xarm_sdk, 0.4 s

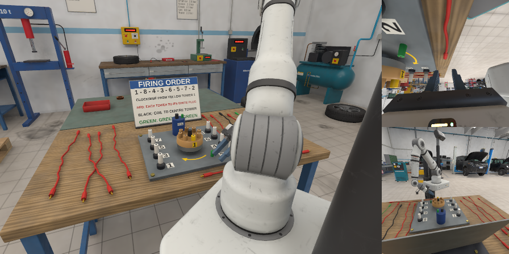R 270 -216 82, 35 69 -64, -91 42 -5, 32. Base. Camera -31 344 475, 56 -72 -40, -79 -61 0
arm.set_servo_cartesian([269.7, -216.4, 82.0, -175.8, 50.4, -111.8])
arm.set_gripper_position(248)
base.move(0.0, 0.0, 0.0)

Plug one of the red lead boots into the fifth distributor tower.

arm.set_servo_cartesian([269.2, -206.4, 63.2, -180.4, 52.0, -120.5])
base.move(-0.1, 0.0, 0.0)
